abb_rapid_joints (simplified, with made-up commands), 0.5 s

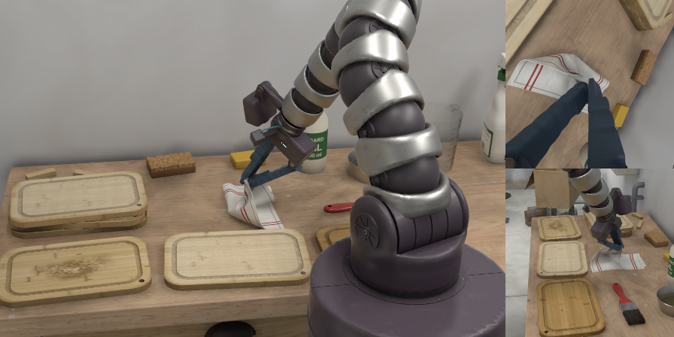R joints -22 17 24 23 6 5 15, 663 145 72, 36 40 -84, 57 62 54, 2. Torso joints 307. Camera -968 367 938, 88 -12 -45, -14 -99 0
MoveAbsJ [-21.6,16.7,24.2,22.7,6.2,5.3,14.6], v10, fine, tool0;
g_MoveTo 1.7;
Set_torso [306.8];

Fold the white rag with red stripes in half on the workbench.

MoveAbsJ [-22.5,16.1,20.7,22.9,8.7,5.4,20.1], v100, fine, tool0;
g_MoveTo 0.0;
